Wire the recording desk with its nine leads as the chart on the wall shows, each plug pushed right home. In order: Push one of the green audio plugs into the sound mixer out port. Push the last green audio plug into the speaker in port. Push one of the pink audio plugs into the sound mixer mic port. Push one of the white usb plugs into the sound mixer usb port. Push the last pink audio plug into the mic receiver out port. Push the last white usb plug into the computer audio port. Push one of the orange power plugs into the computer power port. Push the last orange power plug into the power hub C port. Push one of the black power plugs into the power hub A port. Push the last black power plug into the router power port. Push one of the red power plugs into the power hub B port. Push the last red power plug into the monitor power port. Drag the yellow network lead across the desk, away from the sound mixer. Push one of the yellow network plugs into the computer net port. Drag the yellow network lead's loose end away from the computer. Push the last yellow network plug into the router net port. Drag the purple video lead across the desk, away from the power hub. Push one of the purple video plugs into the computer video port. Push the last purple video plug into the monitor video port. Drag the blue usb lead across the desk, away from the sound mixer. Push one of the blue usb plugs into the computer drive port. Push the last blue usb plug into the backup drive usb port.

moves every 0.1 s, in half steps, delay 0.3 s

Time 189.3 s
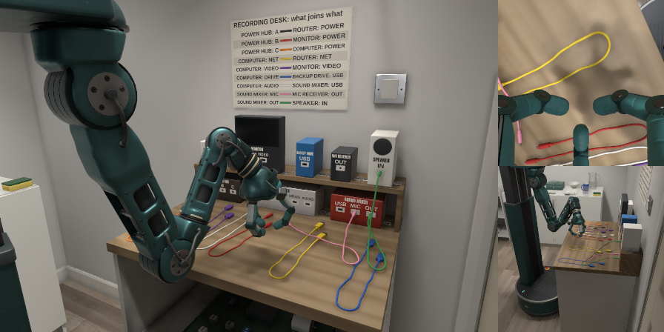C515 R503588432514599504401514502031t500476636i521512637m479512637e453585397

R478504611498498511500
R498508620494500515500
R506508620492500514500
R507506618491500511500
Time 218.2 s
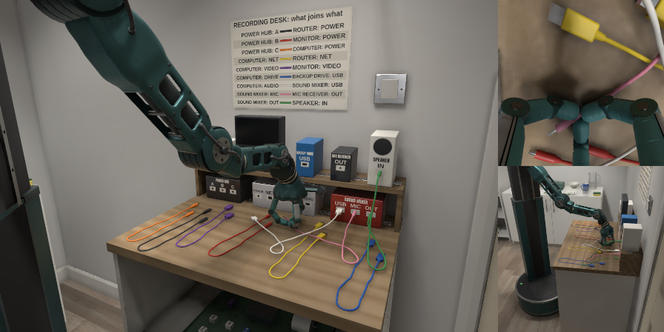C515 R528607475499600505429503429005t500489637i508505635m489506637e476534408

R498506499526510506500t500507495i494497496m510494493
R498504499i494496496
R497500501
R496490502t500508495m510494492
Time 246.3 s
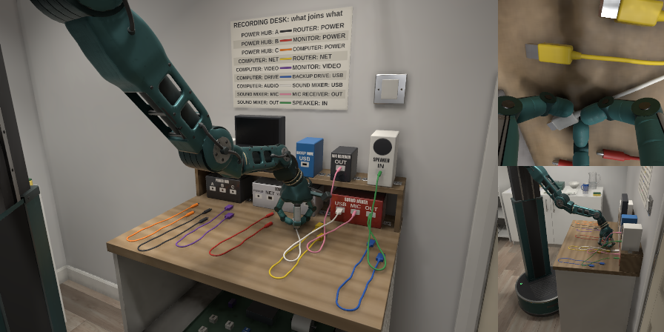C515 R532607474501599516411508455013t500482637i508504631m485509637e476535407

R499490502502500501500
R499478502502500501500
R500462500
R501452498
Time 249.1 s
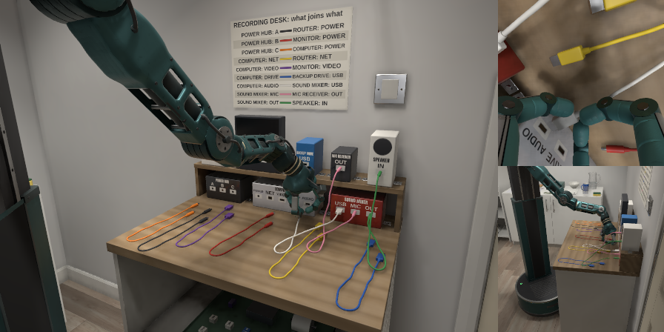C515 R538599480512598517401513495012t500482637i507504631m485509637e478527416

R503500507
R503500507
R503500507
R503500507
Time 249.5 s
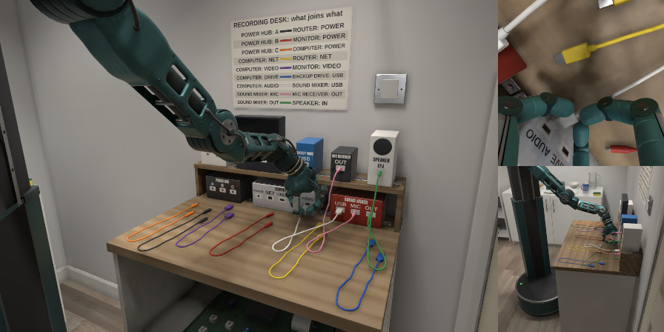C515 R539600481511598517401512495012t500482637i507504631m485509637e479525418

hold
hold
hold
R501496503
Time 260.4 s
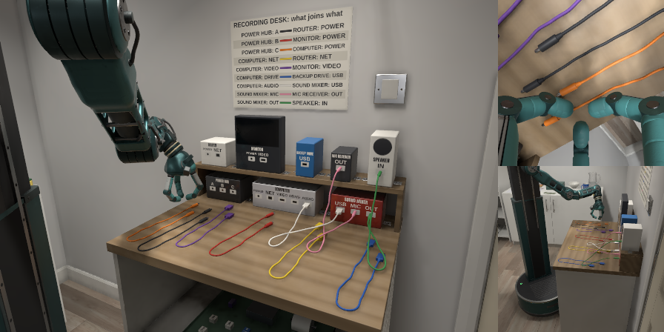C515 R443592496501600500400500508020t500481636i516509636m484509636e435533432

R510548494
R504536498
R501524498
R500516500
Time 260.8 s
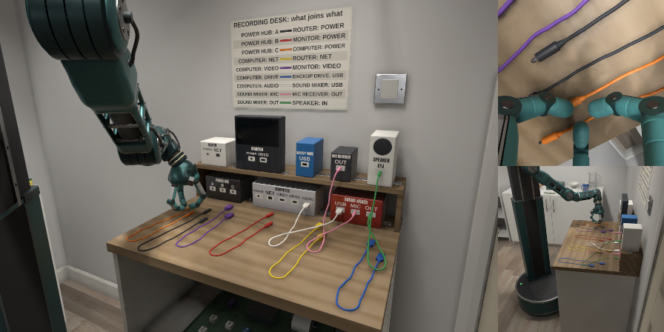C515 R446601495499600499400499507020t500481636i516509636m484509636e436534431

R500512500
R500506500
hold
hold
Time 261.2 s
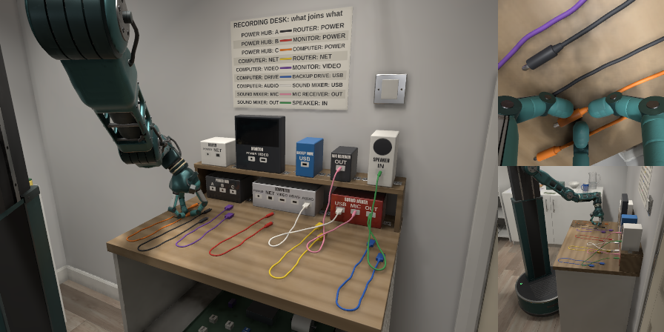C515 R446606495499600499400499507020t500481636i516509636m484509636e436533432

Rt500501500m501500500
Rt500505500i496498500m504498500
hold
Rt500504500m504498500
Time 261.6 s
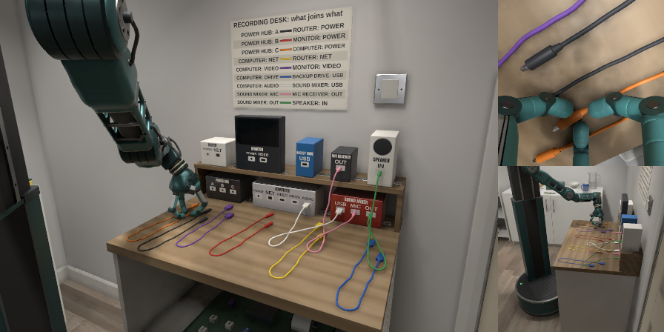C515 R446606495499600500400499507020t500481636i516509636m484509636e436533432

Rt500504500i496498500m504498500
Rt500499500i496498501m500500501
hold
Rt500502499i499499499m503498498
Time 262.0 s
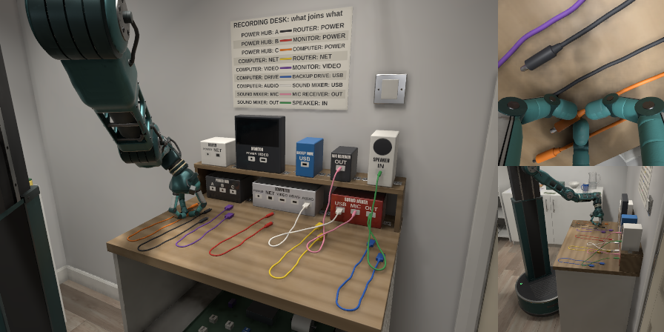C515 R446606494499600500400499507011t500487636i512507636m488507637e436533432

Rt500505498i497498497m506496496
Rt500507497i495497495m509495494
Rt500504498i497498498m505497497
R500502500508500495500i499500500
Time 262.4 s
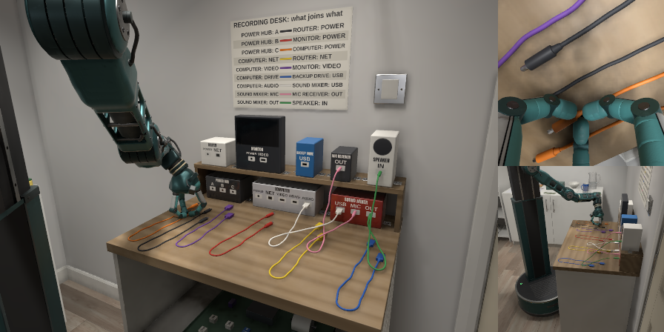C515 R446607494499600500400499507008t500487636i509505635m489506636e436533432

R500502500517500487500
R499502497524500484500
R499502497526500483500t500504498i499500500m506497496
R499502497526500483500t500505497i499499499m507496495
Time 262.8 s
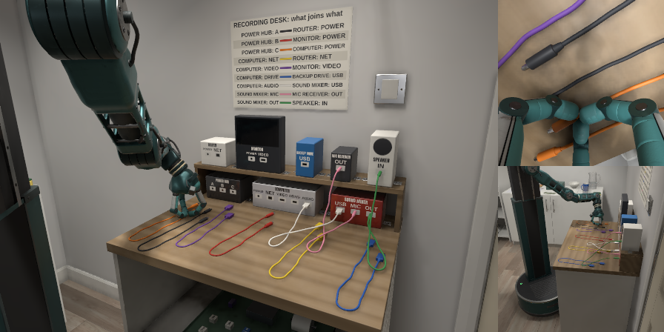C515 R446607495503600505400503507005t500488636i507504633m489506636e435536429

R500504500526500483500i498499499m508496495
R500504500520500486500t500506496i497498498m509495494
R502502501t500507496m509495494
R502494504i497498499m509495494
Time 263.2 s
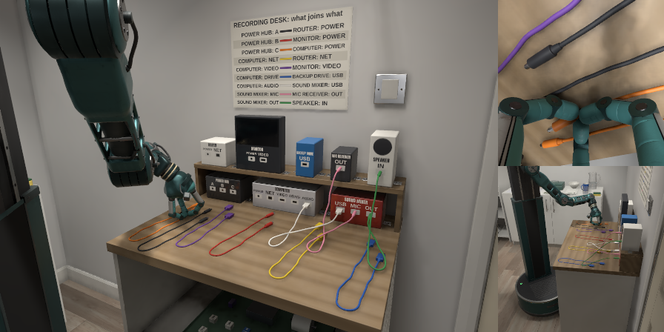C515 R446606495514597521401512508004t500488636i506503633m489506637e434543421

R502484504
R502468501t500505497i498499500m507496495
R501454498t500503498i500500501m505497497
R501462498i501500501
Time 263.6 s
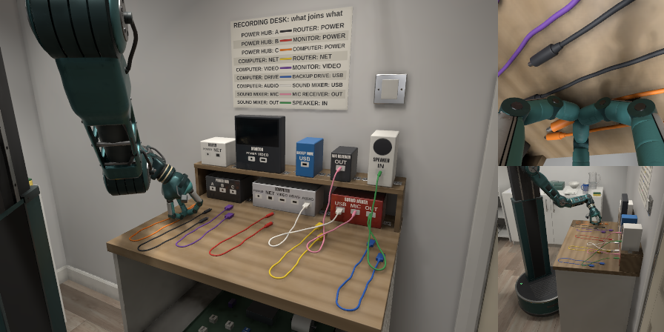C515 R446605495518595527402516509002t500489636i505503632m491505636e433546417

R500482500
R500496500
hold
hold
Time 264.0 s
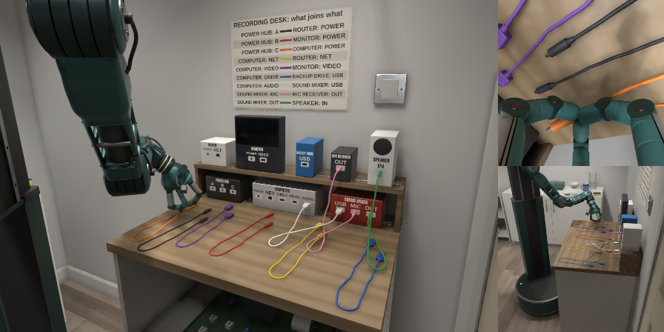C515 R446598495518595527402516509002t500489636i505503633m491505637e433547417

R508470495497498501500
R520430491496498502500
R535404488495498504500
R546404485493498503500t500504498
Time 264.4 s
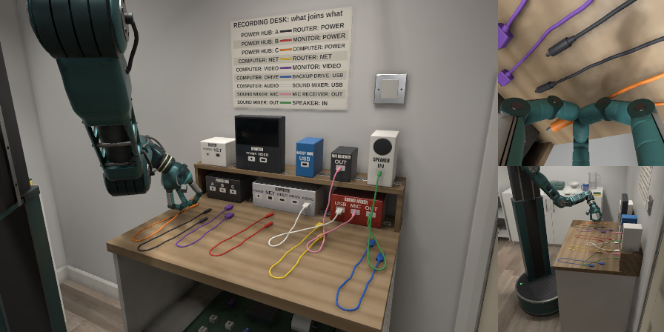C515 R447596495518595526402516508002t500489636i505503633m491505637e433547417

R565426488493496503500
R588456489493496503500
R606482491493498503500i499500500
R610494491493498503500i500500501
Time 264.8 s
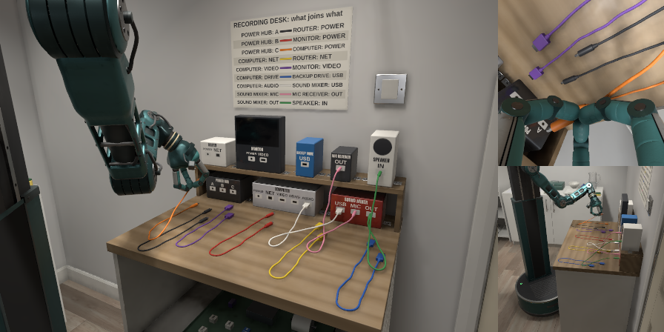C515 R454579492515596524401514506002t500489637i506503633m491505637e436547417

R609500493493498503500
R608504495493498503500
R595528501495498501500
R577558508496498502500
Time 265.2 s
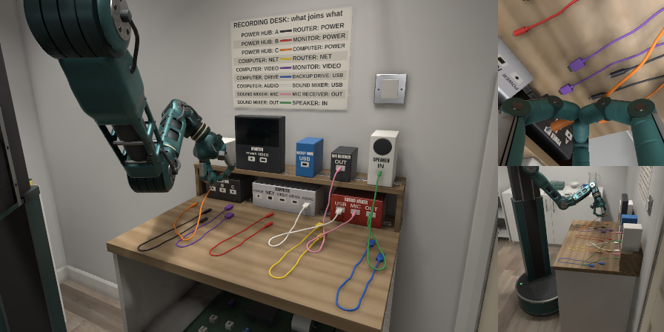C515 R475575490512597519401511503002t500489637i506503633m491505637e446546419

R549576515496498502500i499500500
R525580520
R511570521500498500500
R508558521
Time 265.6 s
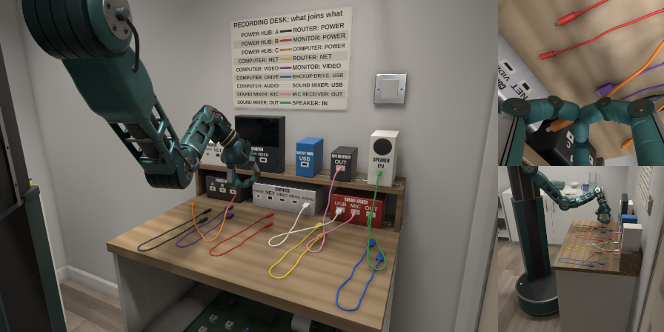C515 R493583491509598515400509501002t500489637i506503633m491505637e455545420

R512540526
R516530533
R511518525
R504508512
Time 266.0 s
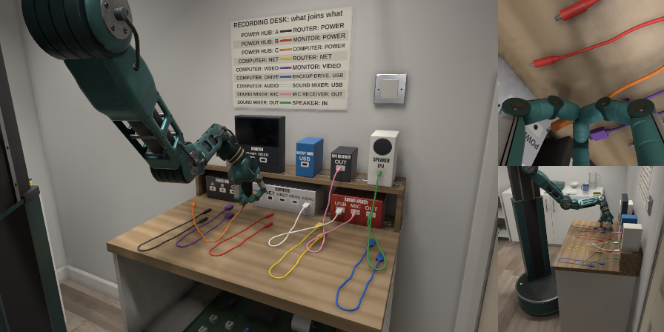C515 R496596495508599514400508500002t500489637i505503633m491505637e458542422

hold
hold
hold
hold
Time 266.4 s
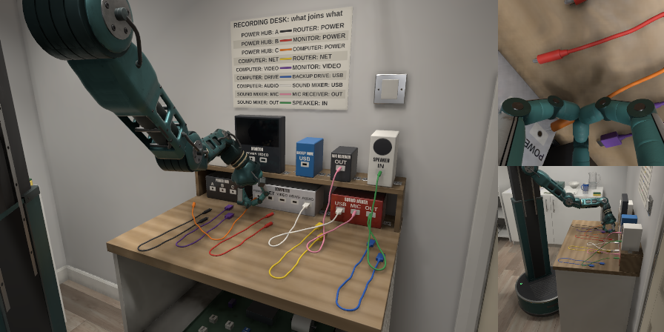C515 R498600499508599515400509500002t500489637i505503633m491505637e459537427

R502498504497500501500
R505498508496500502500
R506496510496500502500
R507498509496500502500
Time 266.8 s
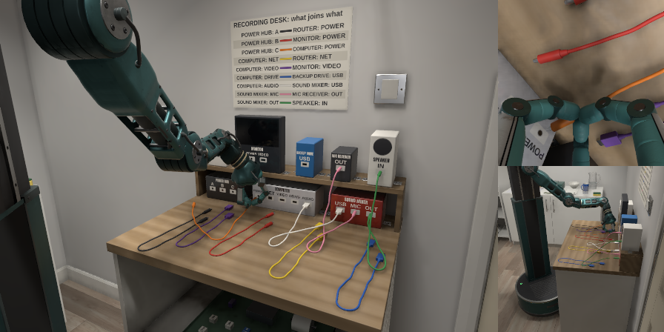C515 R498600499508599514400509500002t500489637i505503633m491505637e460537427

R505498508
R503500507
R501500505
R503498507
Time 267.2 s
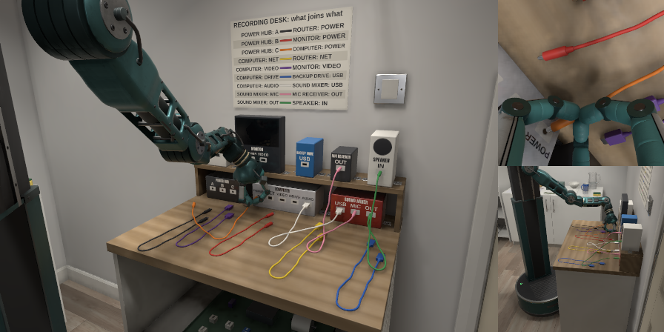C515 R499599501507599512400507500002t500489637i505503633m491505637e461533431

hold
hold
Rm506497496
hold
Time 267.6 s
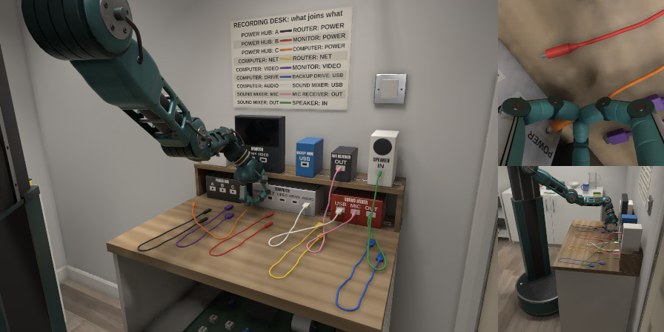C515 R500599502507599512400507500002t500490637i505503633m491505637e462530433

hold
R501498503
R502496504503500499500
R502492504504500498500
R503492502t500504497
R502492504504500498500
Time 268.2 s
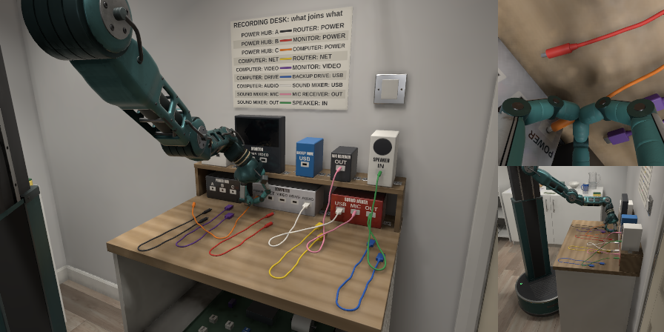C515 R500599502507599512400507500002t500490637i505503633m491505637e462530433

R504492505
hold
Rt500506496i498499499m507496494
hold
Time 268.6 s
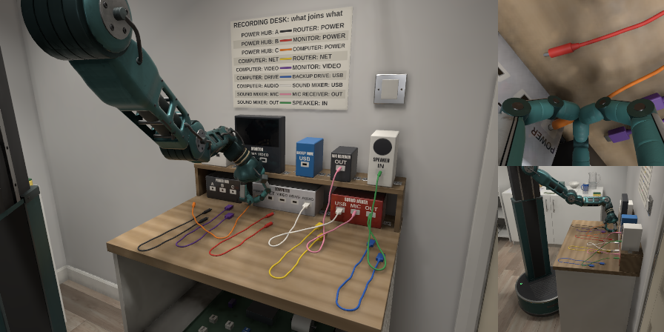C515 R500598502508599514400508500002t500489637i505503633m491505637e461532431

Ri497498498m509495493
Rt500507495i496498498
R503496507t500508495i495497497m510494492
R506494510
R506494513t500506496i498499499m508496494
R506494513t500504497i499500500m506497496
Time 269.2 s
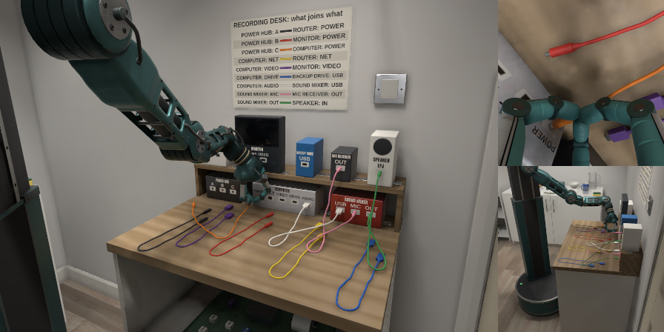C515 R500598502508599514400508500001t500490637i505503633m491505637e461532431

R506492513
hold
hold
hold
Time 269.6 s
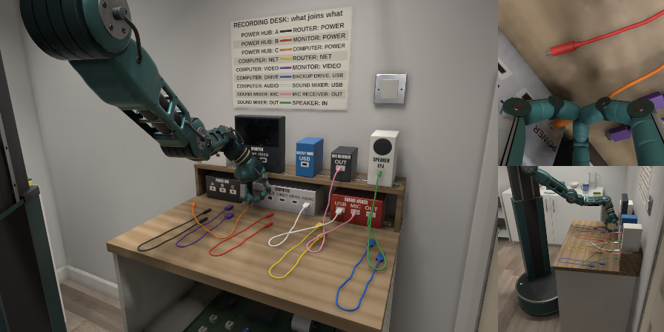C515 R500598503508599513400508500001t500490637i505503634m491505637e461530432

R506494513
R509494517
R510492518
R512490519
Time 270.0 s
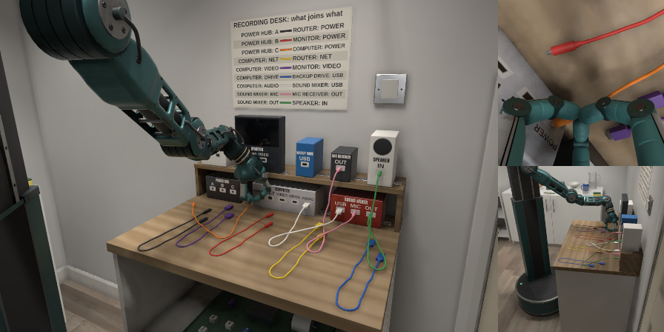C515 R500598503508599513400508500001t500490637i505503633m491505638e461530433

R512494519
R509496520
hold
R506494513
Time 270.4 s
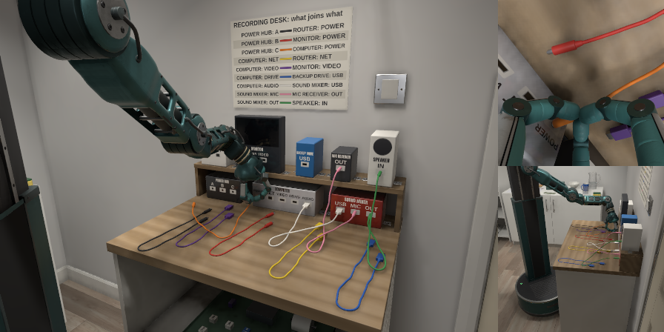C515 R501597504508599513400508500001t500490637i506503633m491505638e462528434

hold
R507494511503500499500
hold
hold
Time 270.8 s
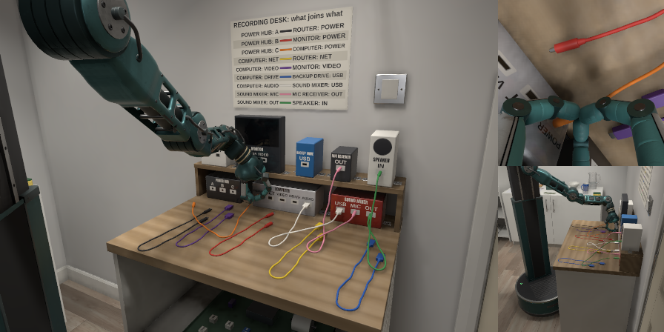C515 R501598504508599513400508500001t500490637i506503633m491505637e462527435

R505494508
R504494505
R502496501
R498496499
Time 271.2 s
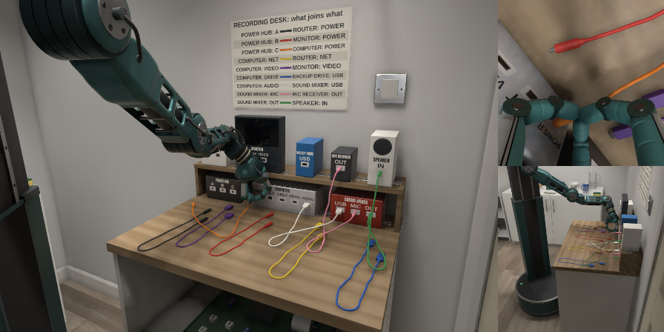C515 R501597504508599514400508500002t500490637i506503633m491505638e462528434

hold
hold
R501496498
hold
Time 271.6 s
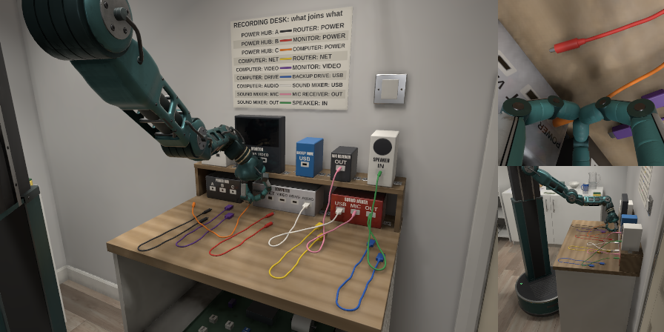C515 R501597504509599514400509500002t500489638i505503633m491505638e461531432

hold
R500498500
Rt500502497i501501501m503498496
Rt500497498i506504502m498501497
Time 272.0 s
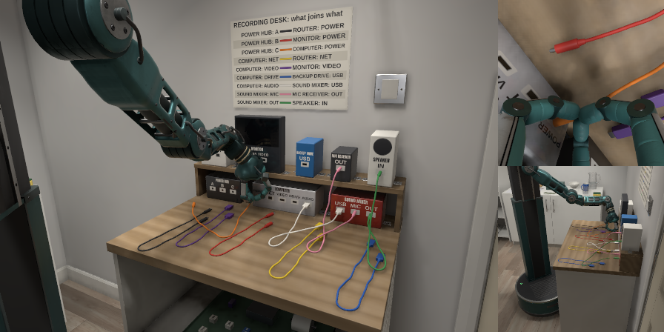C515 R501597504508599514400509500002t500489638i505503634m491505638e461531432

Rt500493499i510505503m494503498
Rt500493500i510506504m494503499
Ri509505503
Rt500499500i506504502
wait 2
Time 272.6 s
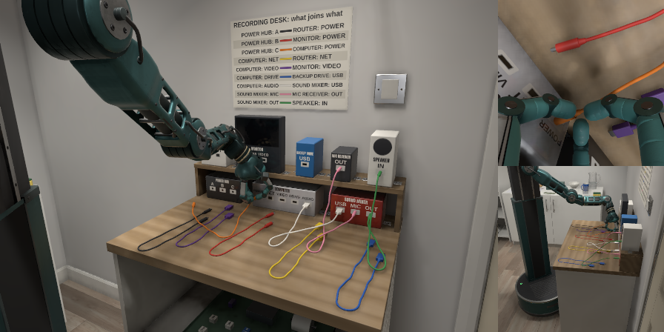C515 R501597504509599515400509500017t500482637i514508636m485508636e461530432

R498496496
R495490492
R492486486i500500501
R490486478i498499500
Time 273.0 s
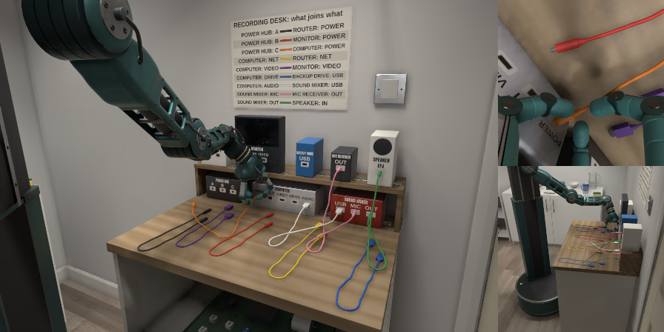C515 R501597504509599515400509500021t500482636i517510637m484509637e461531432

R487488467i497498499
R489492456
R491496448
R495498450
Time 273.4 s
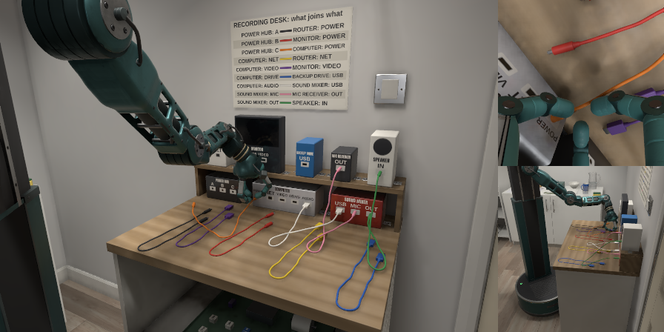C515 R499594501509599515400509500021t500482636i518510638m484509637e460535429

R496500467
hold
hold
hold
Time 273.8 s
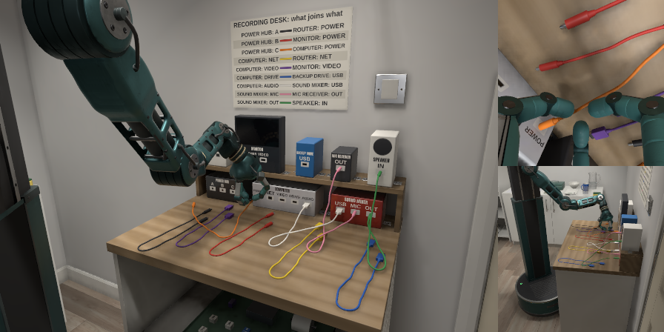C515 R497593492509598515400509500019t500482636i516509637m484509637e458544419

R500500500
hold
R501498498
R500498500e501508503
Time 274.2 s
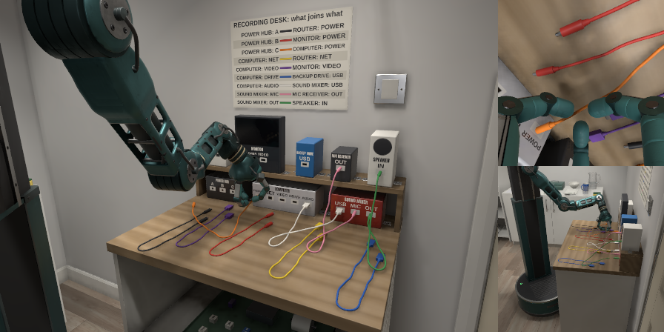C515 R497593490509599515400509500019t500482636i515509637m484509637e458545418

Re501518503
Re500526504
Re501528505
Re502532508
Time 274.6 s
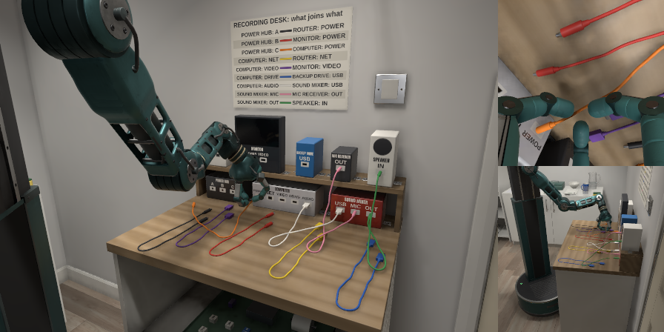C515 R497593490509599515400509500019t500482636i515509637m484509637e458547418

Re502534508
Re502534508
Re502530508
Re502526508
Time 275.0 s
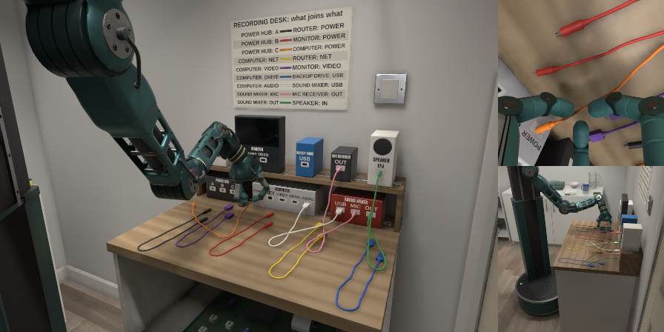C515 R497593490509599515400509500019t500482636i515509637m484509637e458553419

Re502522508
R500502500
Re501508503
hold
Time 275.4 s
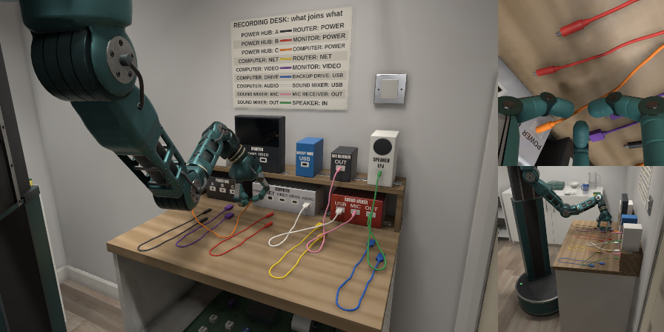C515 R497593490509599515400509500019t500482636i515509637m484509637e458558421

hold
hold
hold
R476484513497488501500t500499500i501500500
